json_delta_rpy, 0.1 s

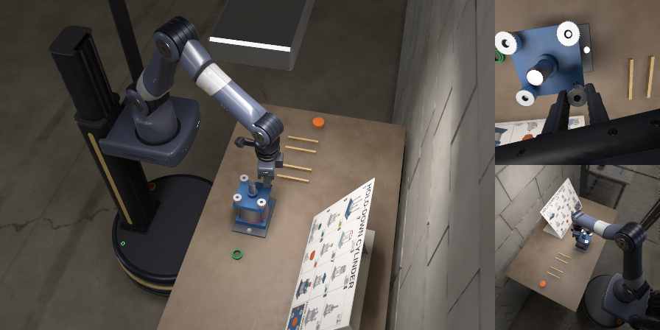R 516 -191 158, -1 0 -100, -17 99 0, 24. Base. Camera 755 -1036 1345, -21 58 -78, 96 27 -5

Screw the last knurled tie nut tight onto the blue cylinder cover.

{"arm": {"position": {"x": -0.6, "y": 0.2, "z": -2.7}, "grip": 0.11}}
